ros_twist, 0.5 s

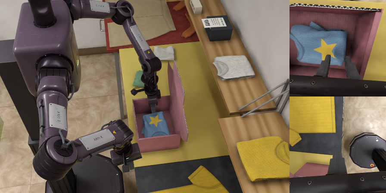R 301 -336 237, 17 0 -99, -98 -10 -17, 0. L 458 66 98, 8 -6 -100, 3 100 -5, 33. Base. Camera 272 -982 1397, 9 65 -75, 99 -14 -1

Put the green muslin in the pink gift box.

right_twist: {linear: {x: 0.000, y: 0.000, z: 0.000}, angular: {x: 0.00, y: 0.00, z: 0.00}}
right_gripper: {position: 0.000}
left_twist: {linear: {x: -0.006, y: 0.003, z: 0.110}, angular: {x: 0.01, y: -0.03, z: 0.00}}
left_gripper: {position: 0.033}
cmd_vel: {linear: {x: 0.000, y: 0.000}, angular: {z: 0.000}}
